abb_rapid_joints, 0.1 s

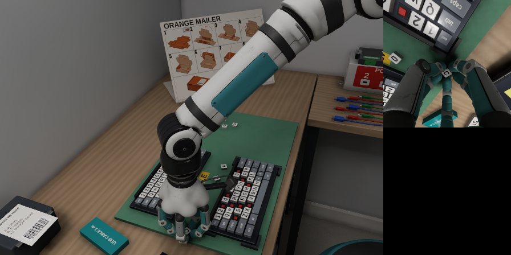R joints -45 81 49 0 50 -28, 544 495 25, 0 0 -100, 28 96 0, 20, tips 0 -17 147, 17 -5 147, 11 15 147, -11 15 147, -17 -6 147. Torso joints 865. Camera 269 909 625, 43 -71 -55, -87 -49 -4
MoveAbsJ [-45.5,81.1,48.8,0.2,50.2,-28.4], vmax, fine, tool0;
g_MoveTo 20.1;
Set_thumb [0.0,-16.9,147.2];
Set_index [16.9,-5.3,147.3];
Set_middle [11.3,15.1,147.1];
Set_ring [-11.0,14.7,146.8];
Set_little [-17.1,-5.5,147.0];
Set_torso [865.0];

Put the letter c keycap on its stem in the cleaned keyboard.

MoveAbsJ [-45.4,81.4,48.7,0.3,49.9,-28.4], vmax, fine, tool0;
g_MoveTo 15.0;
Set_thumb [0.0,-14.9,146.2];
Set_index [13.9,-4.3,146.3];
Set_middle [9.3,13.1,146.1];
Set_ring [-9.0,12.7,145.8];
Set_little [-14.1,-4.5,146.0];
